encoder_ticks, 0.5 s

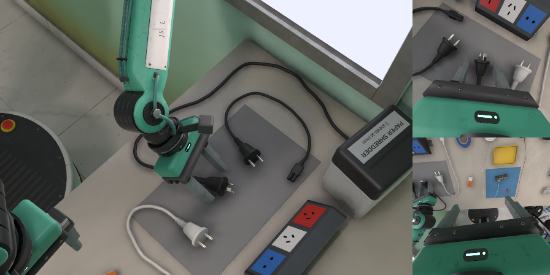R joints 107 20 -93 72 -76 97 -127, 680 -87 302, 0 0 -100, 0 -100 0, 110. L joints 97 37 -125 100 42 -56 102, 707 239 29, 63 13 -76, 22 -97 1, 56. Torso joints 595. Camera 910 -79 886, -27 39 -88, 81 59 1
3260,2276,989,2872,1183,3152,602,110,3154,2465,620,3181,2529,1413,3205,56,595

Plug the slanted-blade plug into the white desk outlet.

3257,2278,985,2876,1182,3146,603,110,3095,2477,663,3180,2446,1384,3221,56,600
